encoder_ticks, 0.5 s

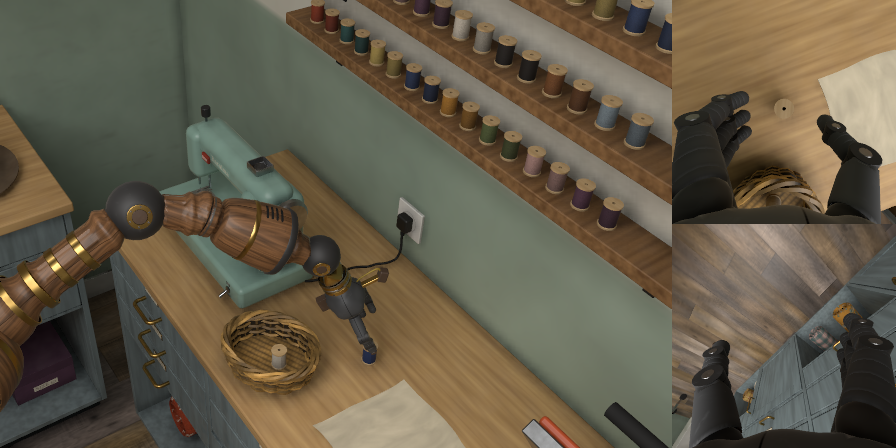R joints 53 0 61 0 -114 -90, 700 -236 843, 0 0 -100, 0 100 0, 126, tips 0 -75 145, 23 74 147, 0 74 147, -23 74 147. L joints -48 141 66 -31 37 -85, 693 602 978, 41 15 -90, 35 -94 0, 79, tips 0 49 145, 23 -47 146, 0 -47 147, -23 -47 146. Torso joints 645. Camera 767 -541 2202, -10 76 -64, 98 17 5
2649,2047,2745,2047,750,1023,126,0,-75,145,23,74,147,0,74,147,-23,74,147,1502,3656,2795,1699,2464,1083,79,0,49,145,23,-47,146,0,-47,147,-23,-47,146,645

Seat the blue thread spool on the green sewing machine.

2648,2047,2747,2046,749,1024,126,0,-75,145,23,74,147,0,74,147,-23,74,147,1483,3657,2787,1717,2453,1065,62,0,37,145,23,-35,146,0,-35,147,-23,-35,146,645
